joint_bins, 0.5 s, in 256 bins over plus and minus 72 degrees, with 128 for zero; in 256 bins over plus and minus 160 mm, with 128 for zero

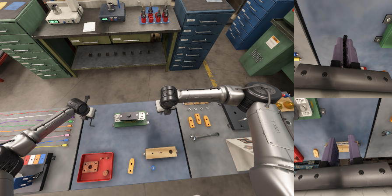R joints 72 41 -94 117 71 -83 78, 426 -150 1100, 0 0 -100, 0 -100 0, 24. L joints 59 47 -88 82 71 -67 -157, 528 321 966, 0 -1 -100, -26 -96 1, 6. Torso joints 561. Base. Camera 223 -12 1691, 45 -9 -89, -19 -98 0

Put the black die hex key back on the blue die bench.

128 128 128 128 128 128 128 64 118 117 127 105 126 140 118 0 128 128 128 128
